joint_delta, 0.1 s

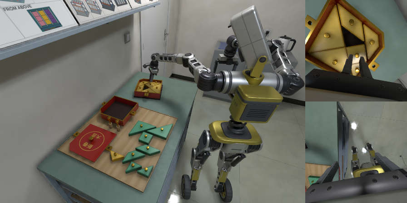R joints 110 5 -77 106 -67 98 -75, 274 52 1153, 0 0 -100, 0 -100 0, 110. L joints 89 9 104 52 75 72 49, 490 557 943, -5 17 -98, 95 30 1, 21. Torso joints 458. Base. Camera -727 479 1664, 78 4 -62, 6 -100 2

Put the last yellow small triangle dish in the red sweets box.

L527478506615511484398504 B500500500
